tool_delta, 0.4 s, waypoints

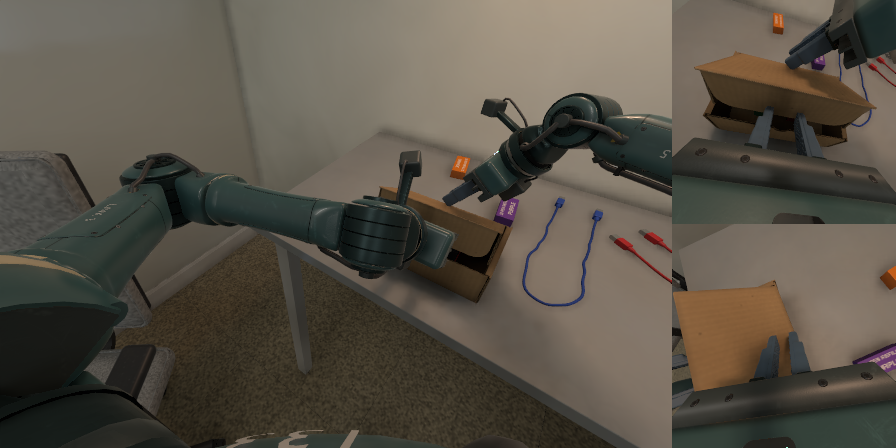R 213 314 440, -39 82 42, 72 -1 69, 15. L 139 320 348, 49 59 64, 80 -1 -60, 30. Base. Camera 414, 0 65 76, 100 0 0

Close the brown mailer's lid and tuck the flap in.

R494493508501499500501 L492499507500500500500
